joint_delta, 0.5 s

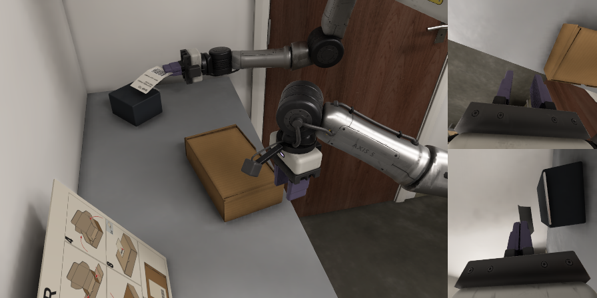R joints 1 6 21 84 102 -22 -7, 548 -403 129, 100 0 -1, -1 0 -100, 0. L joints 19 24 -26 109 32 -113 39, 447 215 162, 1 1 -100, 9 -100 0, 34. Torso joints 592. Base. Camera 743 689 686, -25 -74 -62, -94 33 -1

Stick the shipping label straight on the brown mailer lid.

R466450474563459557506499 B500500500
